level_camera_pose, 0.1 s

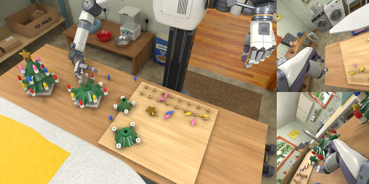R -258 764 809, 88 -1 -47, -47 3 -88, 40, tips 15 9 125, 15 84 125, 6 44 74, -10 41 65, -22 40 58. L 377 459 556, 0 100 0, 8 0 100, 11, tips 15 -29 124, 15 -66 125, 6 -44 74, -10 -40 66, -21 -39 60. Base. Camera 843, 0 74 67, 100 0 0
R436691452588499453453503412040t500500500i500500500m500500500r500500500l500500500 L594615389500600500508500600011t500500500i500500500m500500500r500500500l500500500 B500500500

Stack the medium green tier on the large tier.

R436688452588499453453503412040t500501500m500500499l500499501 Li499499500m500500499r500500499
